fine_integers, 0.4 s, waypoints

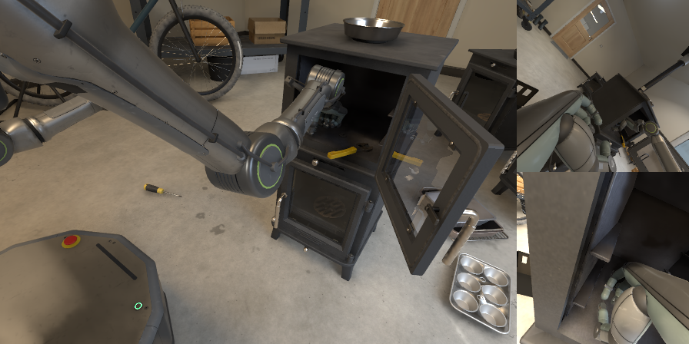R 812 -265 505, 9 21 -97, 100 -2 9, 7, tips 18 38 128, 24 74 130, 8 52 88, -12 48 79, -25 47 71. L 581 72 602, 0 -100 0, -100 0 1, 19, tips 20 -30 128, 20 -82 130, 7 -51 88, -12 -48 78, -26 -47 71. Camera 55 -580 921, 66 46 -59, 59 -81 3
81242,-26490,50464,-21557,-21378,-3248,745,1832,3771,12753,2412,7372,12974,777,5219,8786,-1191,4833,7864,-2512,4743,7058,58054,7189,60249,12133,-12058,12047,1922,2018,-2964,12805,2025,-8195,12952,748,-5138,8811,-1180,-4775,7847,-2574,-4675,7067

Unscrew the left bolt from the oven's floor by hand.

81181,-26442,50444,-23613,-19700,-3608,804,2063,3740,12753,2079,7504,12967,700,5147,8809,-1196,4804,7854,-2507,4670,7136,58038,7206,60239,12134,-12055,12046,1960,2004,-2958,12805,1993,-8178,12933,749,-5139,8786,-1188,-4753,7774,-2552,-4662,6993
